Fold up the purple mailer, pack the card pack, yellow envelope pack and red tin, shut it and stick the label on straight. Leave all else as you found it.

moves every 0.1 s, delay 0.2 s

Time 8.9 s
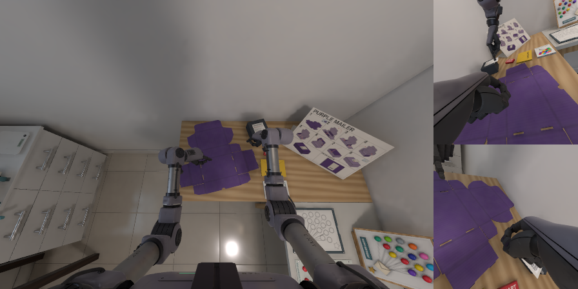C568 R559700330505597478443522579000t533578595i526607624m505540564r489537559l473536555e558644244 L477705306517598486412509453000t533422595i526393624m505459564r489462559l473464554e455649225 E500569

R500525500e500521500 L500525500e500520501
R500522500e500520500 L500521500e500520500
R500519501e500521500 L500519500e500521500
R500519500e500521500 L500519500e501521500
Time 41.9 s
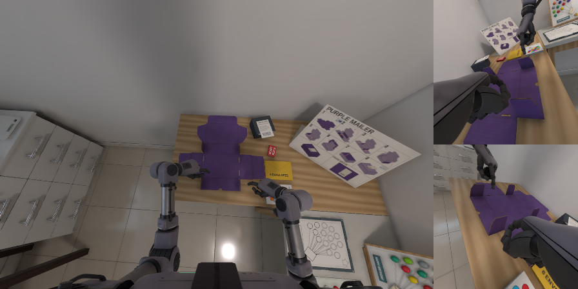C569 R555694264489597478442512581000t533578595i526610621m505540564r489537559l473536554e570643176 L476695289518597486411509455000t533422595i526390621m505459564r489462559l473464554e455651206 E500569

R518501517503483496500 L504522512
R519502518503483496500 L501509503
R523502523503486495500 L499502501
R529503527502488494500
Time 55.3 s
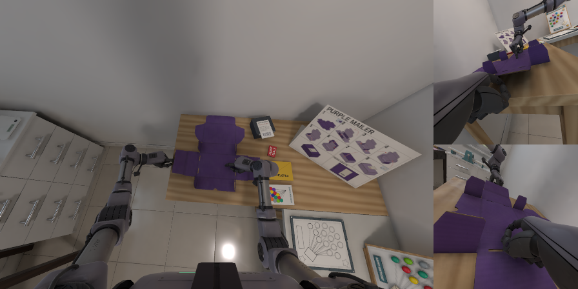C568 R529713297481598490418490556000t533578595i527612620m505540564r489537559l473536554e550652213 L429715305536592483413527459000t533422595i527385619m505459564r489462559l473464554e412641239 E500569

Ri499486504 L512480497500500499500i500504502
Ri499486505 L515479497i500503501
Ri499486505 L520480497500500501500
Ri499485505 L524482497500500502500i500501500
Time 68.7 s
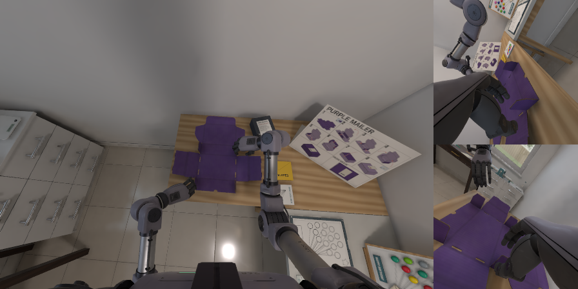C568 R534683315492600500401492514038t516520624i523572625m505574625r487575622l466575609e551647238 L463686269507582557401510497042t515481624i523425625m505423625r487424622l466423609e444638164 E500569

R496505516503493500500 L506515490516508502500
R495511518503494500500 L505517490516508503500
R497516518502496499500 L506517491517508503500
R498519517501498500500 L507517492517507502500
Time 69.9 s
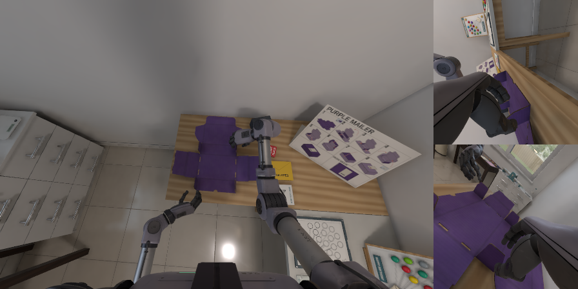C568 R531691328493600505400493498040t515519624i523574625m505574625r487574622l466575609e550642251 L468697263517550585402500520041t515481624i523425625m505425625r487424622l466424609e438633158 E500569

R500519501t500504500i500496500m500496500r500495500l501495500 L504510517t500496500i500505500m500504500r500505500l501505500
R500519501t500504500i500496500m500496500r500495500l501495500 L503510516t500496500i500505500m500504500r500505500l501505500
R500518501t500504500i500496500m500496500r500495500l501495500 L502509515t500496500i500505500m500504500r500505500l501505500
R500510500t500504500i500496500m500496500r500494500l501495500 L502505510t500495500i500505500m500504500r500506500l501505500
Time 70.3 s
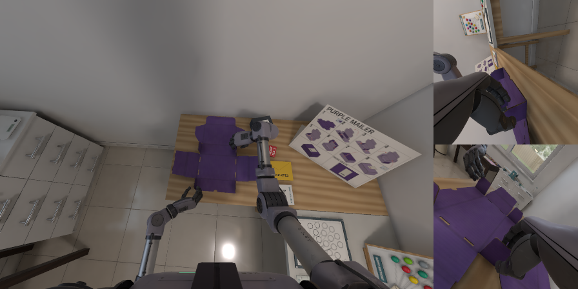C568 R531699328493600504400493498030t515524624i522569625m505569625r487568622l467569609e550642251 L470701269517550585402500520030t515476625i522431625m505429625r487431622l467430609e440637163 E500569

R500504499t500504500i500496500m500496500r500494500l501495500 Lt500495500i500505500m500504500r500506500l501505500
R500501499t499504500i500495500m500496500r501494500l501495500 Lt500495500i499505500m500504500r501506500l501505500
Rt499504500i500495500m500496500r501494500l501495500 Lt500495500i499505500m500504500r501506500l501505500
Rt500504500i500495500m500496500r501494500l501495500 Lt500495500i499506500m500504500r501506500l501505500
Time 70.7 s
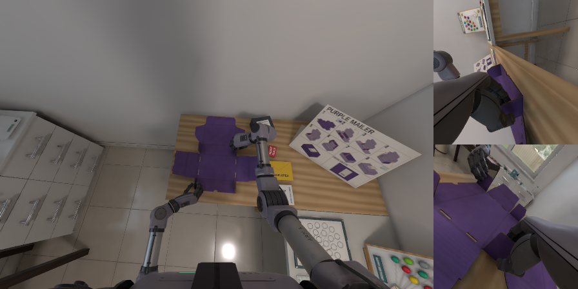C568 R531703328493600505400493498020t516529624i522564625m505564625r488561622l469562609e551641252 L471703274517550585402500520019t515470625i522438626m505435625r488438622l468437609e442640168 E500569

Rt500505500i500495500m500496500r501494500l501495500 Lt500495500i499506500m500504500r501506500l501505500
Rt500505500i500495500m500495500l501495500 Lt500495500i499506500m500505500r500506500l501505500
Rt500505500i500495500m500495500 L500500500499500500500t500495499i500505499m500505500l501505500
R500501500t500505500i499495500m500495500 L500498503494500500500t500499499i500502499m500505500
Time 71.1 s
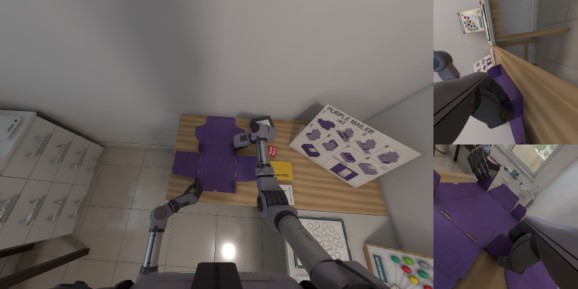C568 R531703328493600505400493498009t515534624i521558625m505559625r489553622l470556610e551641252 L471703274517550585402500520007t515464625i521445626m505440625r489445622l470443609e442640168 E500569

R500503500m500495500 L501495507489500501500m500505500
R500504500t501508497i500495498m500499499r500497499l501497500 L501493509486500501500m500505500
R500504500t503524489i499487494m500496497 L501494508485499501500t501491497i500505498m500501499r500503499l501503500
Rt506538479i498479489m500492495r500498500 L500494508485499501500t503474490i499514495m500504497r500504498
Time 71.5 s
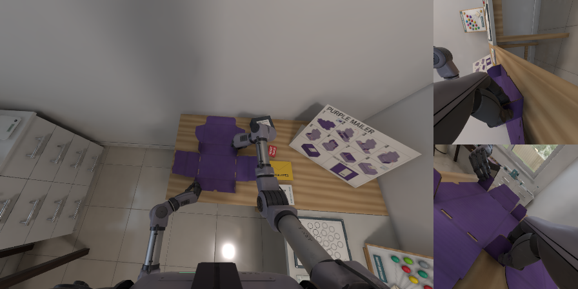C568 R531704328493600505400493498000t515538625i521554626m505553625r489551622l471553609e551641253 L471703275517558580402501520002t515463624i521447626m505446625r489449622l471448609e444641169 E500569

Rt506540476i498476487m500490495r500494497 L501494509485499501500t505461479i498520490m500507495r501506497
Ri498475487r501492496 L501494509485499501500t506459476i498522488m500509495r501507497
L501494509485499501500i498523488
L501495509485500501500r501508496
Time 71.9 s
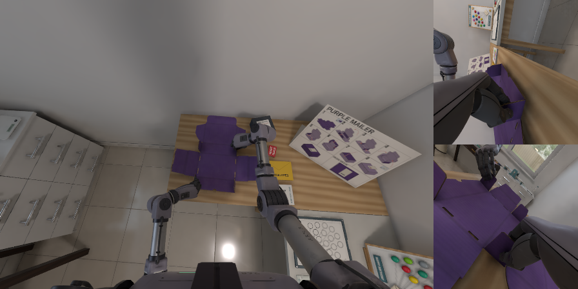C568 R531705329493600505400493498000t515541623i521553626m505553624r489551622l471550610e551641253 L471701277515574565402504518000t515461624i521449625m505448624r489449622l471450609e449644176 E500569

Rt507538477 L502496510485500501500
L503498510485501501500
L504499511485502501500
L504500511485502501500r501507497
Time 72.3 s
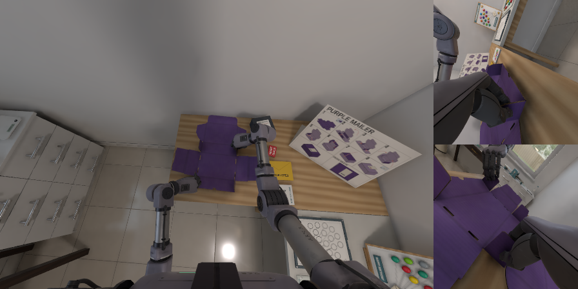C568 R531705329493600505400494498000t515542623i521553626m505553624r489551622l471550610e551641253 L470699280513587548402505517000t515461624i521450625m505449624r489449622l471451609e453648186 E500569

L503500511485502501500
L504500511485502501500
L504500511485502501500
L504502511485502501500
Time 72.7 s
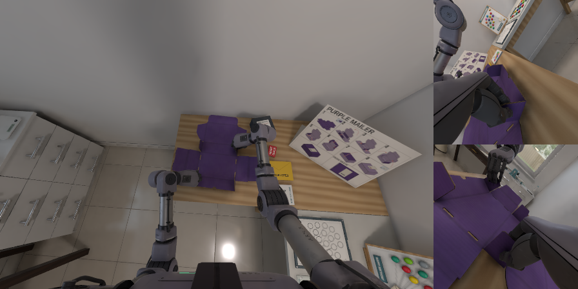C568 R532705329494600505400494498000t515542623i521553626m505553625r489551622l471550610e551641253 L471699283512595528402507519000t515461624i521450625m505449624r489449622l471451609e454651199 E500569

L504503511485502501500
L504503511485503502500
L504505511486503502500
L504507511489504501500i498523487m500507497
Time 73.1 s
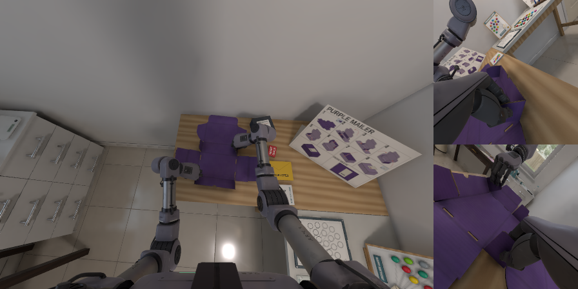C568 R532705329494600505400494498000t515542623i521553626m505553625r489551622l471550610e551641253 L472698287510599506402508520000t515461624i521449625m505449624r489449622l471451609e455651213 E500569

L504510510493506500500
L504513510497506499500m500509495r501507497
L504516509499505498500
Rt507537478i498474486r501492496 L503519508499503497500
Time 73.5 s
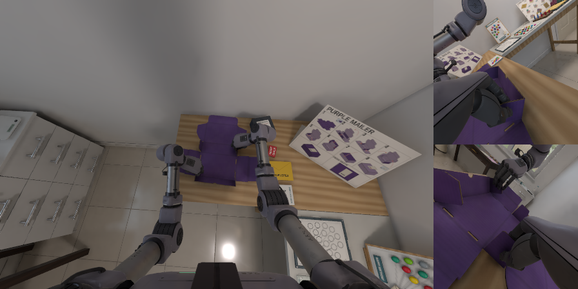C568 R532705329494600505400494498000t515542623i521553626m505553625r489551622l471550610e551641253 L473698291507599490404510525000t515459623i521449625m505448624r489448623l471451609e456650227 E500569

L502519506500501496500
L501516501500500497500
hold
hold
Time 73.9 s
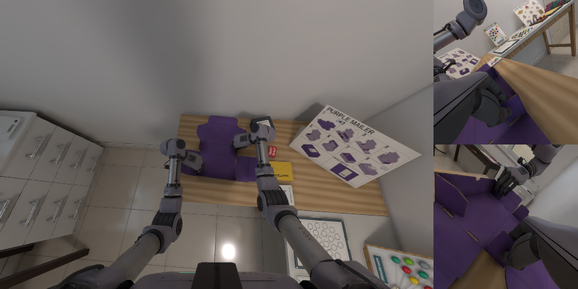C568 R532705329494600505400494498000t515541623i521553626m505553625r489550622l471550610e551641252 L474702296510599488406514530000t514458623i521448625m505447625r489446624l471451609e455648235 E500569

hold
R500498495506502500500
R502495491513503499500
R503494488515503499500
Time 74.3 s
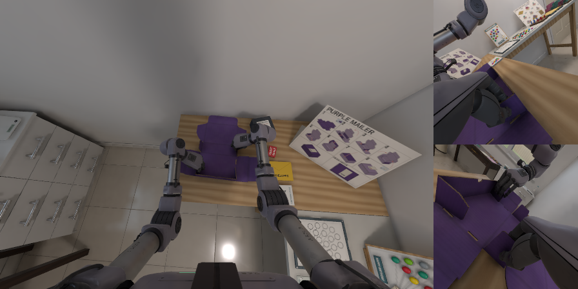C568 R531705329494600505400494498000t515541623i521553626m505553625r489550622l471550610e551641252 L474702296511599487406514530000t514458622i521448625m505447625r489446624l471451609e454648235 E500569

R502494490515503499500
R501495491516502499500
R501497489516501498500
R501498489516500498500r501490495
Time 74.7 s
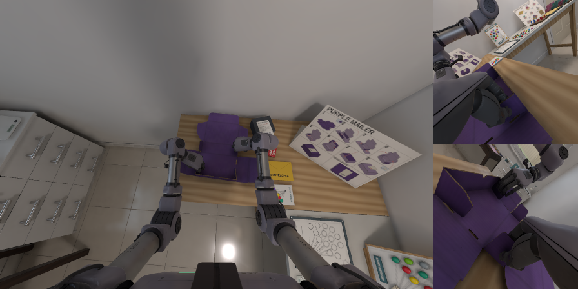C568 R532702326496597525400495502000t515542623i521553626m505553625r489551622l471550610e550647238 L474703296511599487406514530000t514458622i521448625m505447625r489446624l471451609e454648235 E500569

R500498489516500498500
R499499488516500498500
R498500487516500499500
R498500486516500499500
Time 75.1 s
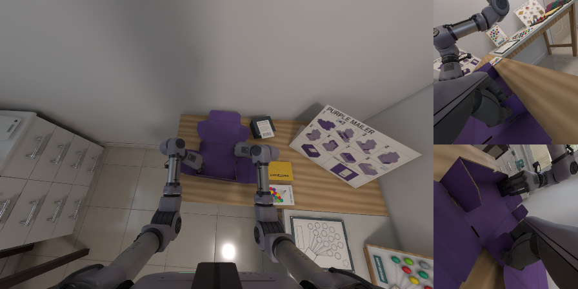C568 R533700323499588547400498501000t515541623i521553626m505553625r489551622l471550610e547650224 L474702296511599487406514530000t514458622i521448626m505446625r489446624l471451609e454648235 E500569

R497501485515500498500
R496503485512500499500
R496505484509500500500
R496506484504500501500
